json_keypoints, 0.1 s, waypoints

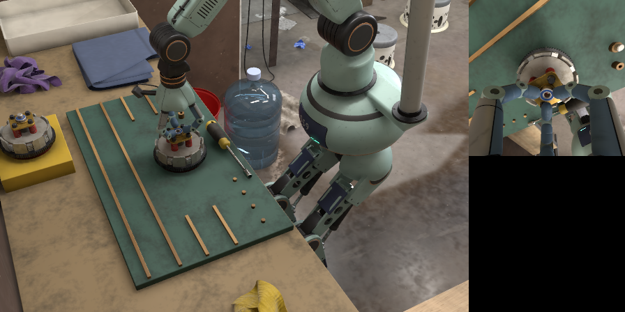R 462 16 107, 0 0 -100, -88 -48 0, 23, tips 0 -20 132, 17 9 132, -16 9 132. Base. Camera 785 989 940, -33 -67 -67, -90 44 0
{"arm": {"points": [462.0, 16.0, 227.0, 480.4, 25.9, 106.9, 443.0, 5.5, 107.1], "thumb": [0.0, -20.1, 132.0], "index": [16.7, 9.1, 132.2], "middle": [-16.4, 9.2, 132.1]}, "base": [0.0, 0.0, 0.000]}

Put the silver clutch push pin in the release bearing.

{"arm": {"points": [456.3, -24.3, 239.4, 474.3, -14.8, 119.3, 437.8, -34.3, 119.4], "thumb": [0.0, -19.4, 132.4], "index": [16.5, 10.0, 132.2], "middle": [-16.1, 9.0, 132.6]}, "base": [-0.1, 0.0, 0.000]}
